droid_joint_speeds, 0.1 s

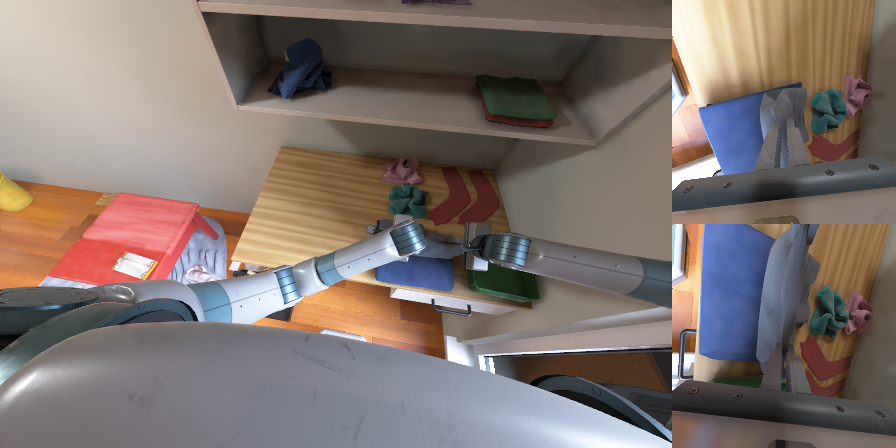R joints 62 63 -104 122 24 -52 -9, 534 -311 955, 50 11 -86, 86 4 51, 7. L joints 24 -4 -60 100 -6 -97 151, 526 -129 955, 50 -7 -86, 86 4 50, 11. Torso joints 932. Base. Head 10 58. Camera 123 9 1642, 52 9 -85, 17 -98 0

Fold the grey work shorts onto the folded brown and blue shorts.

[-0.27, 0.00, -0.01, 0.02, -0.40, -0.01, 0.23, 0.96, -0.21, 0.02, -0.03, -0.01, -0.18, 0.13, 0.01, 0.95, 0.001, 0.000, 0.000, 0.00, 0.00, 0.00]
